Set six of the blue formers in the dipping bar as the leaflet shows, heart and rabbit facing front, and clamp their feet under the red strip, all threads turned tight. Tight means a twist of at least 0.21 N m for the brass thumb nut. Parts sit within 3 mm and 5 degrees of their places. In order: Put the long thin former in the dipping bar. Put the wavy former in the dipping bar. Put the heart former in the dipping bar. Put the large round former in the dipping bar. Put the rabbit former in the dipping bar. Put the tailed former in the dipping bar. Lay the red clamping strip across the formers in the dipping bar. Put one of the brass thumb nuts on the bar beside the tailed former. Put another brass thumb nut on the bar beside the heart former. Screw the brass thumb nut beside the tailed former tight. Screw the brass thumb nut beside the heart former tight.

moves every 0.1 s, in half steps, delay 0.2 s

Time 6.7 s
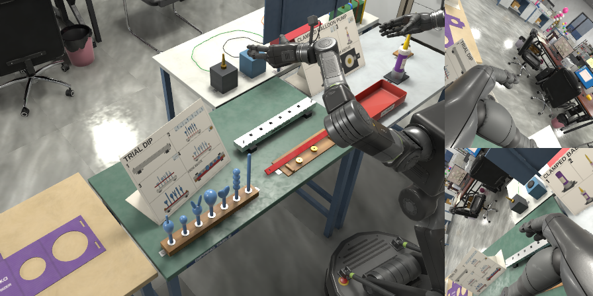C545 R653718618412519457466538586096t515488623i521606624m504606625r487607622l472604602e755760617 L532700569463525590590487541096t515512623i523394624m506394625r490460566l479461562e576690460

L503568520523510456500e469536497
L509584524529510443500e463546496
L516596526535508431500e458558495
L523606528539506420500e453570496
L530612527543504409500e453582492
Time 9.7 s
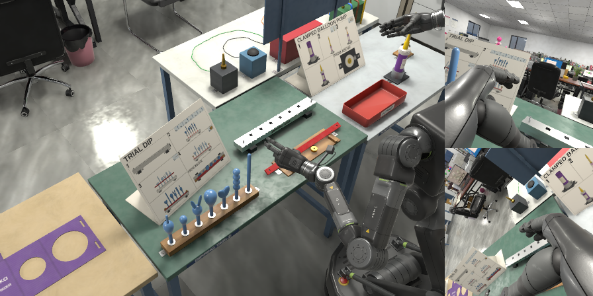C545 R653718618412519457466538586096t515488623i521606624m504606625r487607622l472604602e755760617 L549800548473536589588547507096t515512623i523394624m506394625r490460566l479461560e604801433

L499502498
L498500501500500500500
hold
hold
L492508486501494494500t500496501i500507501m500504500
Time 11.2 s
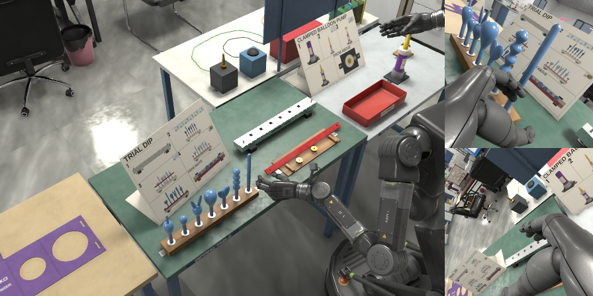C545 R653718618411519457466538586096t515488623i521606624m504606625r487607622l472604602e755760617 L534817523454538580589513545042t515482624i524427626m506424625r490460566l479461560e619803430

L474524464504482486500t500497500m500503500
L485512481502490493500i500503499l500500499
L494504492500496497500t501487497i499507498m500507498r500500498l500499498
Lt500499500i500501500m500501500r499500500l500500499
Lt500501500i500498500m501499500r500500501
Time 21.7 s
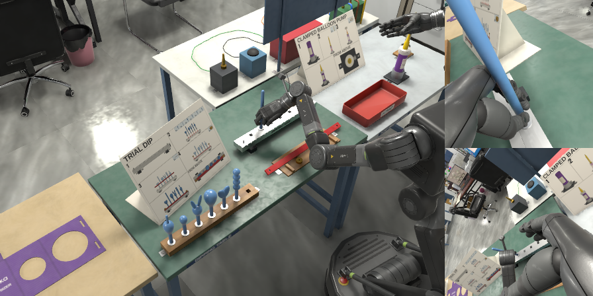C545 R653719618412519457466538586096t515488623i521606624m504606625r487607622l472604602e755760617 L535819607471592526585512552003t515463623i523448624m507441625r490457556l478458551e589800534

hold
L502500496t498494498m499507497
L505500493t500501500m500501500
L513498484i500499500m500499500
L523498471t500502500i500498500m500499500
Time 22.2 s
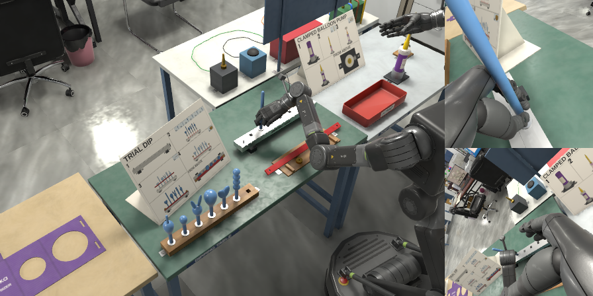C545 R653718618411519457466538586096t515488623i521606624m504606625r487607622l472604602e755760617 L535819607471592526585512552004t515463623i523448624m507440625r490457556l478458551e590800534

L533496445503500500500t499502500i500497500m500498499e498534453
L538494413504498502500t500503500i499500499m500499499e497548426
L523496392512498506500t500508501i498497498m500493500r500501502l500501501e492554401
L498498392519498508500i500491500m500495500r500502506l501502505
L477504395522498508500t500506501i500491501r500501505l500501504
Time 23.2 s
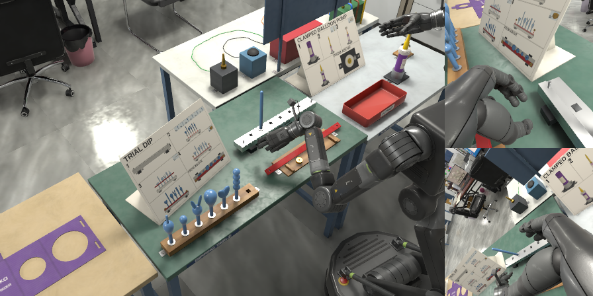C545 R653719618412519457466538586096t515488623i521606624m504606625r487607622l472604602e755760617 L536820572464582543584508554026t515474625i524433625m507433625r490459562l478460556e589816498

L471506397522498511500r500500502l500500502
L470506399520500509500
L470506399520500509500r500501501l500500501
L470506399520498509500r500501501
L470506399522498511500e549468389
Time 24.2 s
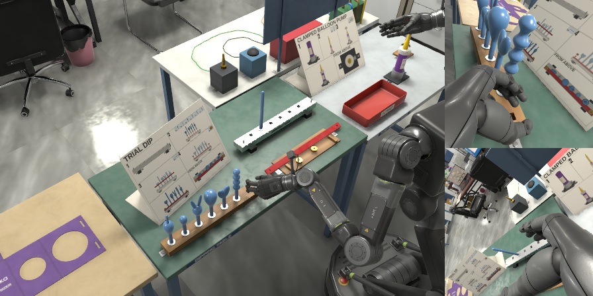C545 R653718618412519457466538586096t515488623i521606624m504606625r487607622l472604602e755760617 L522822524451555568582503557026t515474625i524433625m506433625r490460566l478460559e605808441

L475508415517500509500e557484465
L480504434515500509500e544490478
L488502463
hold
hold
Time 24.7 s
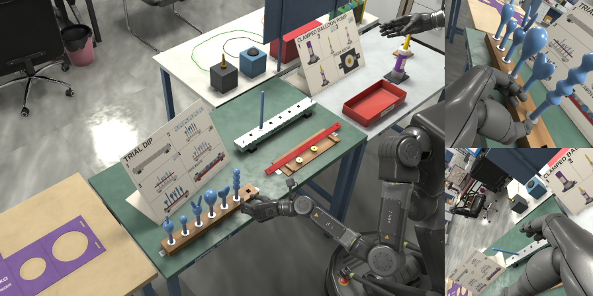C545 R653718617411519457466537586096t515488623i521606624m504606625r487607622l472604602e755760617 L517823504448541575582500557026t515474625i524433625m506433625r490460566l478460559e618802430

L500500503
hold
L493500511
L483504524502500499500
L473506537
L470508539
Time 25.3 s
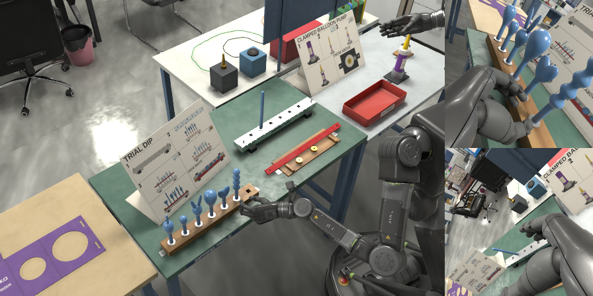C545 R653718617411519457466537586096t515488623i521606624m504606625r487607622l472604602e755760617 L516824504447541575582500558026t515474625i524433625m506433625r490460566l478460559e619802430

L473506537
L478504530e469510522
L482502525e473506517
L483500524e475504517
L487500518e483504514
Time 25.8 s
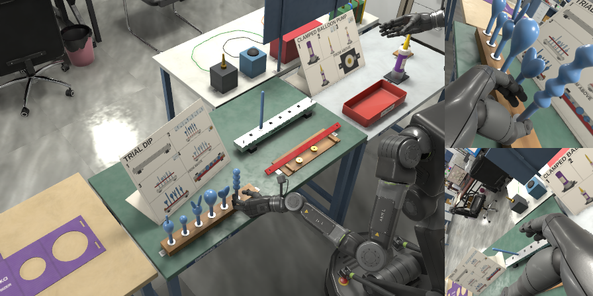C545 R653718618412519457466538586096t515488623i521606624m504606625r487607622l472604602e755760617 L509825512447540575582499558026t515474625i524433625m506433625r490460566l478460559e612807436

hold
hold
hold
Lt500494500i500505500m500504500
hold
Lt500494500i500505500m500504500
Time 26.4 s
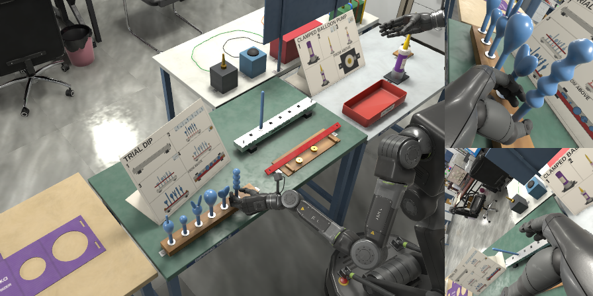C545 R653718618412519457466538586096t515488623i521606624m504606625r487607622l472604602e755760617 L507826514447540575582499558026t515474625i524433625m506433625r490460566l478460559e608807438

Lt500494500i500505500m500504500
Lt500495500i500505500m500504500
Lt500499499i500505500m500504500
Li500501500m500505500
Lt500493498i499503499m500501499
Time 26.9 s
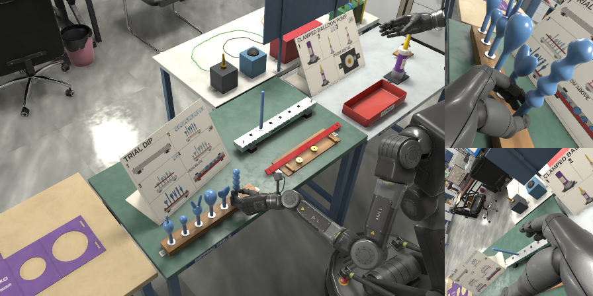C545 R653718618412519457466538586096t515488623i521606624m504606625r487607622l472604602e755760617 L507826514447540575582499558011t515466625i524440626m506439625r490460566l478460559e608807438

Lt501485496i499505498m500503498r500500498l501500498
Lt502479494i498508497m500505497r500500497
L500492500m500507497r500500497l501500497
L498480501t501483494i498509497r500500497
L498468501m499508496r500500497l501500498
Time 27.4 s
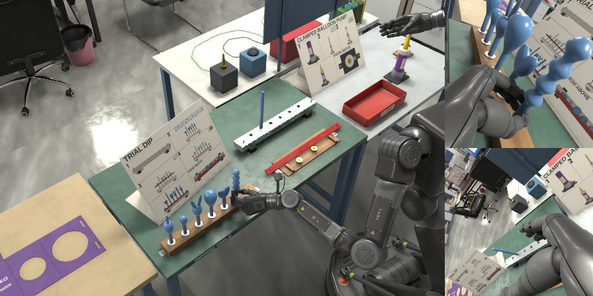C545 R653718618412519457466538586096t515488623i521606624m504606625r487607622l472604602e755760617 L507826514447540575582499558008t515463624i524441626m506440625r490460564l479460557e608807438

L500462503r500500497l500500498
L508458509r500500497l500500498
L518452526e483490498
L536458551t502484494r500499497l500499498e484504513
L551474577499500498500e489526537
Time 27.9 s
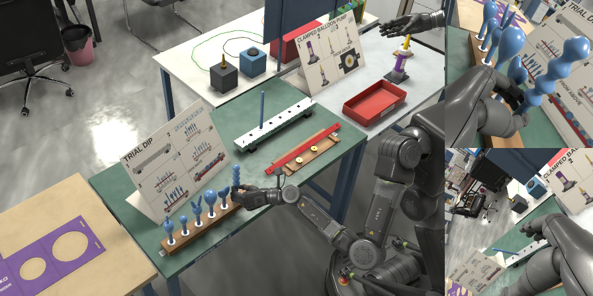C545 R653718617412519457466538586096t515488623i521606624m504606625r487607622l472604602e755760617 L508818515447540575582499558008t515463624i524441626m506440625r490460559l479460554e606805436

L563490595e496544559
L568494601r500499499l500499499e500550574
L570494603499500498500e503548580
L571494602e505546586
L570494600r499499499l500499499e509542591
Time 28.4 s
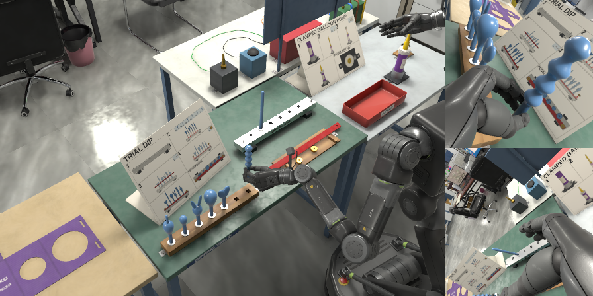C545 R653718618411519457467538586096t515488623i521606624m504606625r487607622l472604602e755760617 L521813535447541574581499558008t515463624i524441626m505440625r490459557l478459552e604811446

L571496602499500498500e514540594
L571494602e516536600
L568494601e522530601
L567496600e526524600
L569496599499500498500e529516600
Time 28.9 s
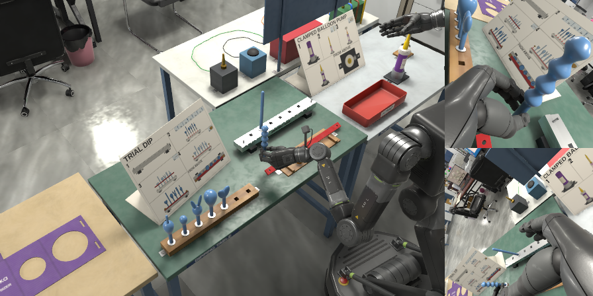C545 R653718618411519457467538586096t515488623i521606624m504606625r487607622l472604602e755760617 L537812559447543574581499559008t515463624i524441626m505440625r490458556l478458551e606821468

L570494600e512506595
L570494600e482494589
L570494600499502498500e459484587
L568496597e469480589
L568494597499500498500e501482597
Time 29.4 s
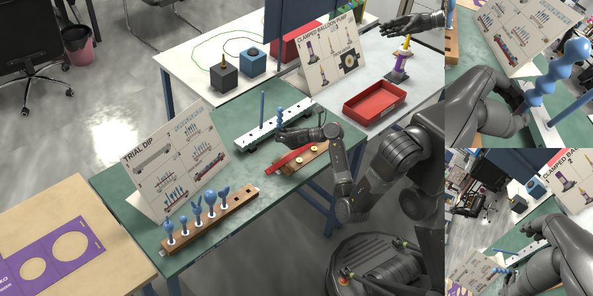C545 R653718618411519457466538586096t515488623i521606624m504606625r487607622l472604602e755760617 L554812584447544573581499559008t515463624i524441626m505440625r490458556l478458551e609825492

L569496599e530484599
L566496598499500498500e540480598
L556496599e539474594
L538498592e530468586
L519502582500502497500e505464573
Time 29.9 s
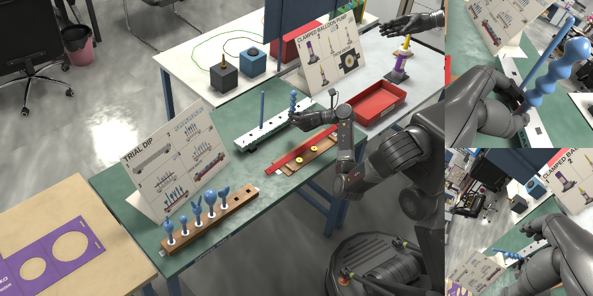C545 R653718618411519457467538586096t515488623i521606624m504606625r487607622l472604602e755760617 L570811608447545572580499559008t515463624i524441626m505440625r490458556l478458551e610820515

L501502568e486462560
L489504560e478462553
L483504552e478462546
L479504547e480464542
L482502535e487472531
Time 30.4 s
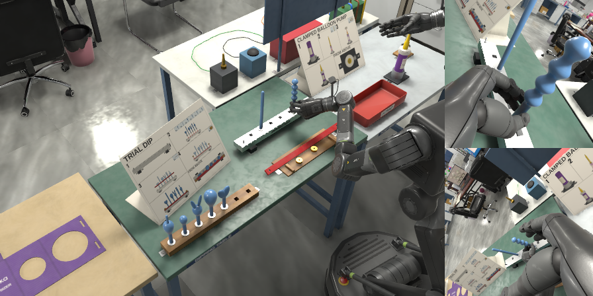C545 R653719618411519457467538586096t515488623i521606624m504606625r487607622l472604602e755760617 L572812627448545572581498559008t515463624i524441626m505440625r490458556l478458551e611812532

hold
hold
L499498496500500500500
hold
hold
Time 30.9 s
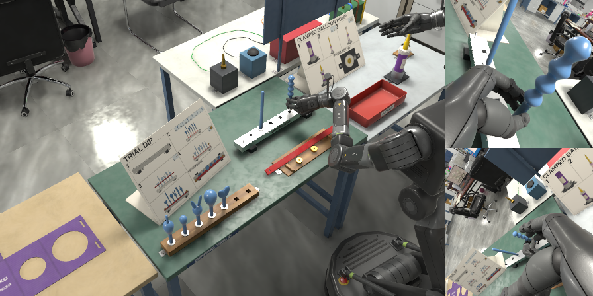C545 R653719618411519457466538586096t515488623i521606624m504606625r487607622l472604602e755760617 L569813633448545573581498559008t515463624i524441626m505440625r490458556l478458551e608806538

hold
L502502496502500506500
L503506495503500510500
L503512495
L500510497503500503500
L500510497
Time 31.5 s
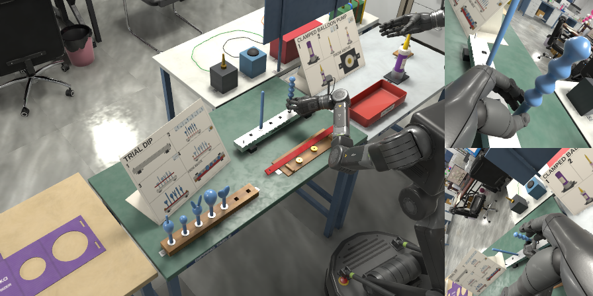C545 R653719618411519457466538586096t515488623i521606624m504606625r487607622l472604602e755760617 L570814633446543573581501559008t515463624i524441626m505440625r490458556l478458551e608807537

L500510497
L500510497
L499510498
L499510498
L499510496
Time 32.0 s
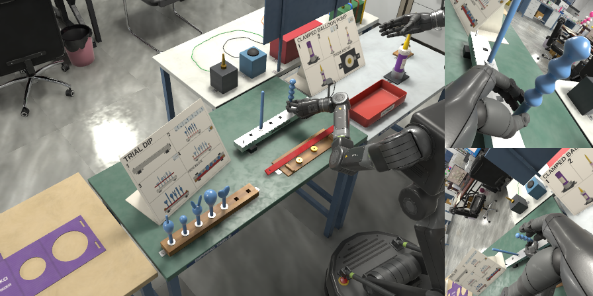C545 R653719618411519457466538586096t515488623i521606624m504606625r487607622l472604602e755760617 L570817633446542573581501559008t515463624i524441626m505440625r490458556l478458551e609808536

L499510496
L500508497i498510496r500499500
L499506498
hold
hold
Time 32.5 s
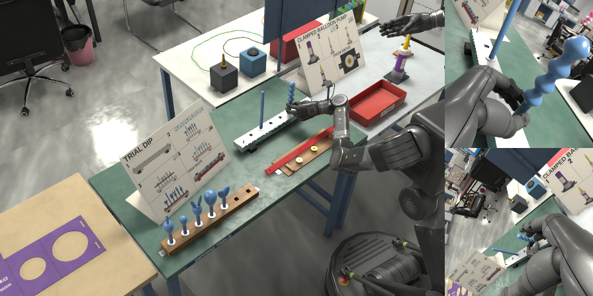C545 R653719618411519457466538586096t515488623i521606624m504606625r487607622l472604602e755760617 L570820633446542573581501559008t515463624i523442625m505440625r490457556l478458551e609808536

Lt501485495i499509497m500507497
L501500494t501493498i500504499m500503499
L504500492t500501500i499500500m499500500
L509498483i499499500m500499500
L516496469t499501500i499498500m500498500
L522492441t499501500m500498500
L518488417t500504500i500497500m500496500e486538434
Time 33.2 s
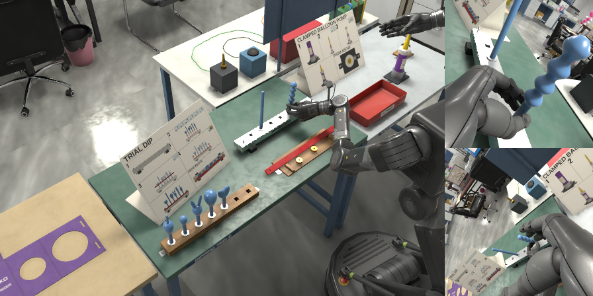C545 R653719618411519457466538586096t515488623i521606624m504606625r487607622l472604602e755760617 L570820632446542573581501559011t516466625i523440626m505439625r490457556l478458551e609809535

L496494403t500508500i501493500m500493500r500500503l500500503e472538420
L472498404r500501504l500501504
L453502407t500505500m501498501r500502507l501503506
L449500410r500501504l501501503
L446502410r500500503e457510411
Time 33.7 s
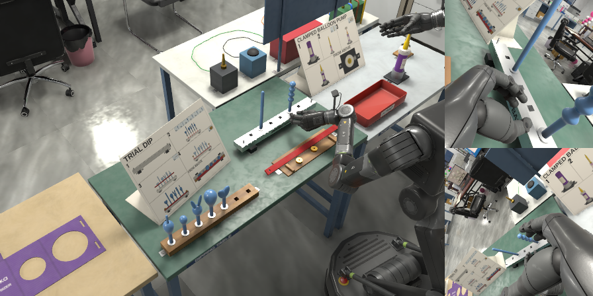C545 R653718618412519457466538586096t515488623i521606624m504606625r487607622l472604602e755760617 L572819614446542573581501559024t515472625i523434626m505432625r490457559l478458553e606817519

L447502409r500500502l500500502e456504410
L447502409r500500502e457498409
L449502410e462494408
L447502412r500501501e463488406
L447502412r500501501l501501501e465482405
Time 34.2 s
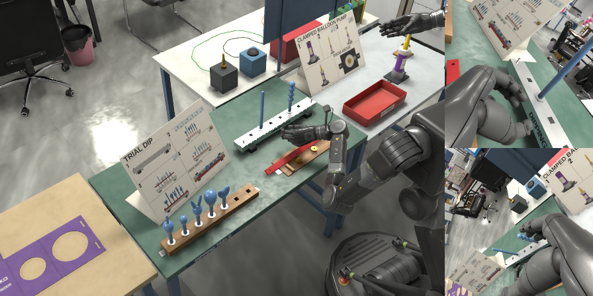C545 R653718618412519457466538586096t515488623i521606624m504606625r487607622l472604602e755760617 L560820592446542573581501559027t515474625i524432626m506433626r490459564l478460558e596819497

L446502410e467476404
L449502410r500500501e468470403
L449502410e469462404
L449502410503500500500e485464402
L448500413e516476405
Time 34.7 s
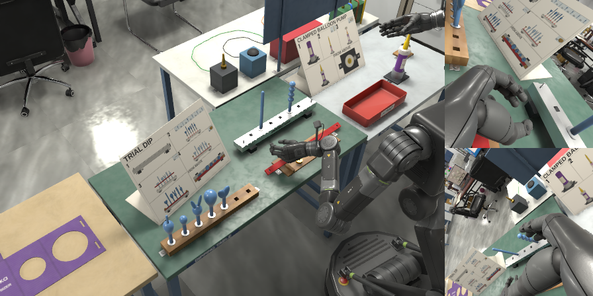C545 R653718618412519457466538586096t515488623i521606624m504606625r487607622l472604602e755760617 L548821571446542573581501559027t515474625i524432626m506433626r490460566l479461559e588815474

L450502412e544490411
L449502410e549488414
L449502410e554488423
L447502412e559490432
L450504412500500500500e551484436
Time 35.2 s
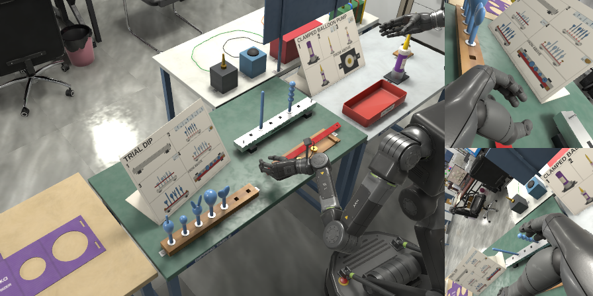C545 R653718618412519457466538586096t515488623i521606624m504606625r487607622l472604602e755760617 L536821549447541574581500558027t515474625i524432626m506433626r490460566l479461559e592809452

L449504410e546482442
L449502410e535472444
L447502412e535476454
L447502412e533476458
L448502413e526472462
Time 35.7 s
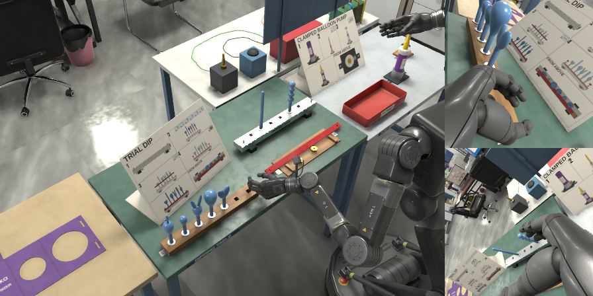C545 R653718618412519457466538586096t515488623i521606624m504606625r487607622l472604602e755760617 L524822527447541574582500558027t515474625i524432626m506433626r490460566l479461559e603804437

L448502413e522474467
L448502413e522478472
L451504414e516478475
L458502426500500500500
L467500442
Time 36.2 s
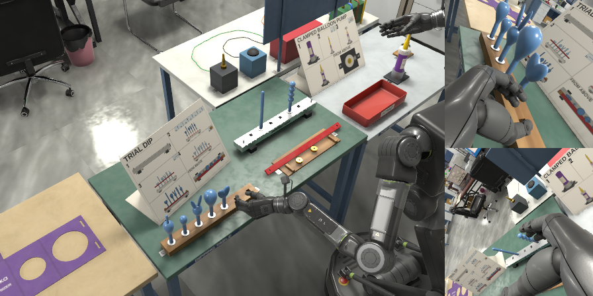C545 R653718617412519457466538586096t515488623i521606624m504606625r487607622l472604602e755760617 L511823506447541574581500558027t515474625i524432626m506433626r490460566l479461559e610798428

L479498468e503494495
hold
hold
hold
hold
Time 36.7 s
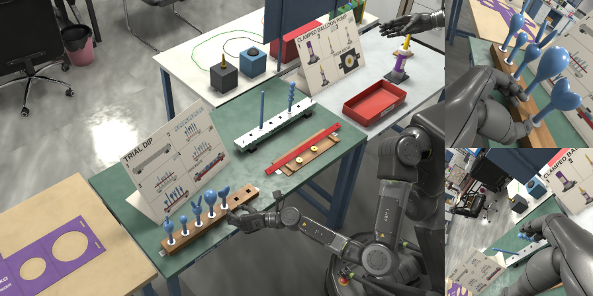C545 R653718617412519457466538586096t515488623i521606624m504606625r487607622l472604602e755760617 L504823493447541575582500558027t515474625i524432626m506433626r490460566l479461559e611794424

hold
L502500506
L501500507
hold
hold
hold
